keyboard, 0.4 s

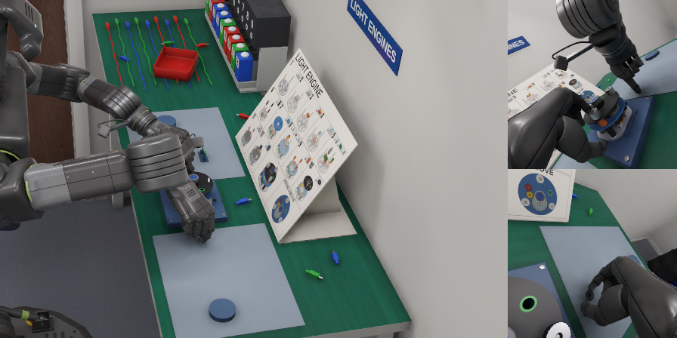R -34 1229 1360, 0 100 0, 77 0 -64, 12, tips 15 28 124, 15 66 126, 6 44 67, -10 41 61, -22 40 56. L -81 1185 1522, 45 84 -29, -70 54 47, 29, tips 15 -16 124, 15 -77 126, 6 -44 74, -10 -40 66, -21 -39 60. Base. Camera 1246, 5 60 79, 100 -8 0

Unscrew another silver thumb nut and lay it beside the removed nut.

R> a4 r48 w12 e7 x1 middle 0 -2 3 ring 0 0 1 little 0 0 1 L> x2
